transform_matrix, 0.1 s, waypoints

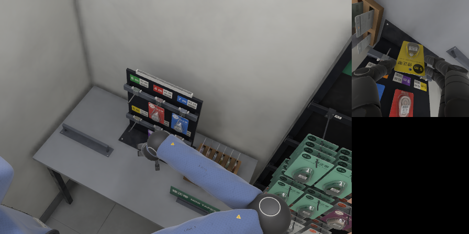R 687 -177 217, 47 20 -86, -52 85 -9, 70, tips 0 -47 176, 15 43 177, -15 47 177. Base. Camera 31 -492 1533, 53 20 -82, 45 -89 8
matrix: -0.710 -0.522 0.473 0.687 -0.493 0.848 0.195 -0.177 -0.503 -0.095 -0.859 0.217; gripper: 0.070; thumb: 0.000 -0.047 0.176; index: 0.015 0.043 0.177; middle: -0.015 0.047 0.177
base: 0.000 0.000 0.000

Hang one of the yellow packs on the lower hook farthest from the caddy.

matrix: -0.783 -0.343 0.519 0.682 -0.336 0.935 0.112 -0.101 -0.523 -0.087 -0.848 0.197; gripper: 0.055; thumb: 0.000 -0.044 0.175; middle: -0.015 0.043 0.176
